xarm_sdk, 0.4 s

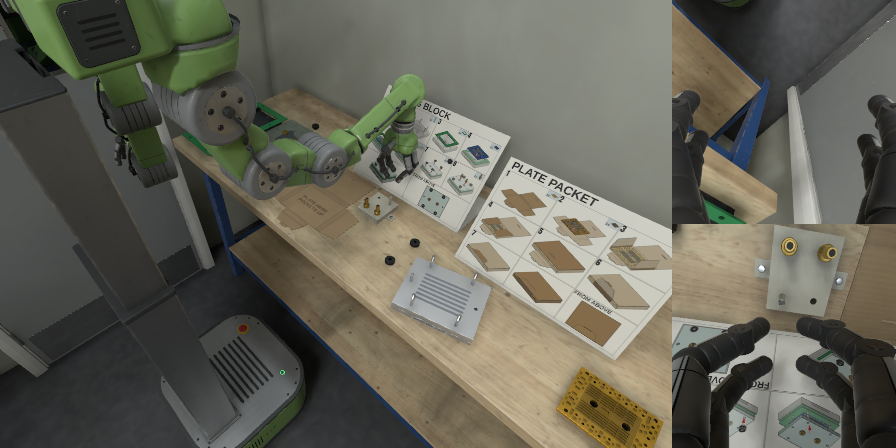R 605 -193 128, 0 0 -100, -17 99 0, 20, tips 18 -18 147, 18 18 146, -18 18 146, -18 -18 147. L 133 489 65, 0 0 -100, -70 71 0, 126, tips 18 74 147, 18 -74 147, -18 -74 147, -18 74 147. Base. Camera -157 -712 832, 49 50 -71, 71 -70 0
right.set_servo_cartesian([605.4, -193.0, 128.4, 180.0, 0.0, -170.5])
right.set_gripper_position(133)
right.move_thumb(18.4, -18.1, 146.7)
right.move_index(18.4, 17.7, 146.5)
right.move_middle(-18.4, 17.6, 146.5)
right.move_ring(-18.4, -18.1, 147.0)
left.set_servo_cartesian([133.2, 489.4, 64.9, -180.0, -0.2, -135.2])
left.set_gripper_position(850)
left.move_thumb(18.4, 74.0, 146.6)
left.move_index(18.4, -74.1, 146.5)
left.move_middle(-18.4, -74.1, 146.5)
left.move_ring(-18.4, 74.1, 146.5)
base.move(0.0, 0.0, 0.0)

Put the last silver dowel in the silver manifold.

right.set_servo_cartesian([605.8, -194.5, 103.8, 180.0, 0.0, -170.4])
right.set_gripper_position(132)
right.move_thumb(18.4, -18.2, 146.7)
right.move_index(18.4, 17.9, 146.4)
right.move_middle(-18.4, 17.4, 146.4)
right.move_ring(-18.4, -18.0, 147.0)
left.set_servo_cartesian([133.6, 489.6, 64.7, -179.9, -0.2, -135.2])
base.move(0.1, -0.1, 0.0)
